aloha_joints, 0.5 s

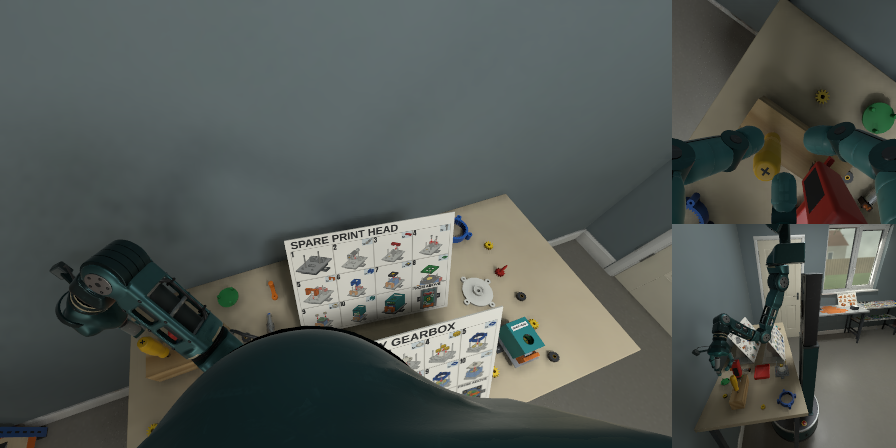R joints -41 22 113 35 -97 133, 381 352 250, 16 17 -97, 20 -97 -14, 32, tips 0 -25 152, 21 12 152, -21 12 152. Torso joints 822. Base. Camera 100 -16 856, 55 -13 -82, -23 -97 0
[-0.718, 0.385, 1.977, 0.615, -1.695, 2.322, 0.22, 0.000, -0.025, 0.152, 0.021, 0.012, 0.152, -0.021, 0.012, 0.152, 0.822, 0.000, 0.000, 0.000]

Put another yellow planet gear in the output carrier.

[-0.545, 0.570, 1.442, 0.819, -1.773, 1.966, 0.22, 0.000, -0.024, 0.152, 0.021, 0.012, 0.152, -0.020, 0.012, 0.152, 0.822, 0.000, 0.000, 0.000]
